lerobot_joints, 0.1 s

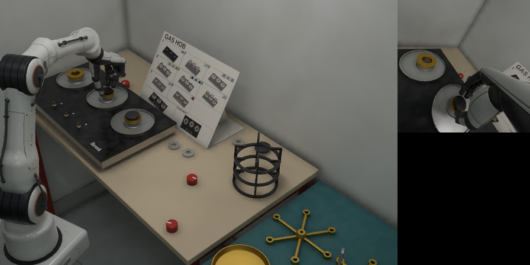R joints -18 17 93 -21 40 6, 699 203 112, -2 0 -100, 99 13 -2, 46, tips 21 33 176, 34 100 178, 9 101 178, -14 59 92, -31 57 82. Torso joints 367. Base. Camera -591 -940 1187, 69 39 -61, 49 -87 0
{"j1.pos": -17.6, "j2.pos": 17.0, "j3.pos": 93.4, "j4.pos": -20.5, "j5.pos": 40.1, "j6.pos": 6.5, "grip.pos": 34, "thumb_x.pos": 21.1, "thumb_y.pos": 33.2, "thumb_z.pos": 176.3, "index_x.pos": 33.5, "index_y.pos": 100.3, "index_z.pos": 177.9, "middle_x.pos": 9.1, "middle_y.pos": 100.7, "middle_z.pos": 178.2, "ring_x.pos": -14.1, "ring_y.pos": 58.6, "ring_z.pos": 92.0, "little_x.pos": -31.0, "little_y.pos": 56.7, "little_z.pos": 81.9, "t1.pos": 366.8, "forward.pos": 0.0, "left.pos": 0.0, "turn_left.pos": 0.0}

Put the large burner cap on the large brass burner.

{"j1.pos": -17.7, "j2.pos": 16.3, "j3.pos": 91.6, "j4.pos": -20.8, "j5.pos": 42.9, "j6.pos": 5.0, "grip.pos": 34, "thumb_x.pos": 21.2, "thumb_y.pos": 32.9, "thumb_z.pos": 176.3, "index_x.pos": 33.4, "index_y.pos": 99.9, "index_z.pos": 177.9, "middle_x.pos": 9.1, "middle_y.pos": 100.9, "middle_z.pos": 178.2, "ring_x.pos": -14.3, "ring_y.pos": 58.1, "ring_z.pos": 92.4, "little_x.pos": -30.6, "little_y.pos": 56.7, "little_z.pos": 82.7, "t1.pos": 366.8, "forward.pos": -0.1, "left.pos": -0.2, "turn_left.pos": 0.0}
